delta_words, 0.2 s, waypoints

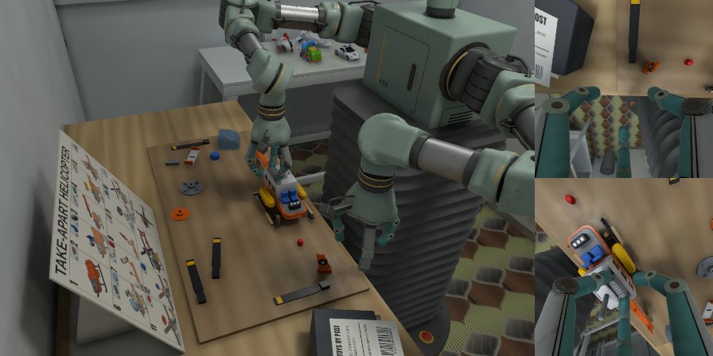R 16 570 825, 0 100 -1, -74 1 67, 38, tips 0 -29 146, 20 12 145, -25 15 147. L 191 563 562, 0 100 0, -79 0 61, 76, tips 0 46 147, 40 -23 147, -40 -23 147. Base. Camera 686, 1 58 81, 100 -2 0

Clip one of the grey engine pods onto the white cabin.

R down 6 close 15t500504499i500500500m504494498 L right 0t500500500i500500500m500500500 B500500500
